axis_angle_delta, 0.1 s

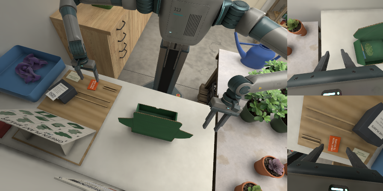R 399 -527 85, 0 -1 -100, 7 -100 1, 96. L 589 242 170, 42 -8 -90, 0 -100 9, 50. Base. Camera 923 -77 875, -52 -7 -85, -22 97 5

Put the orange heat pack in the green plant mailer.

right position: -0.7 0.6 -0.7; rotation: 0.13 0.13 0.98 0.8; gripper: 11.0
left position: 0.0 0.0 0.0
base: 0.0 0.0 0.0
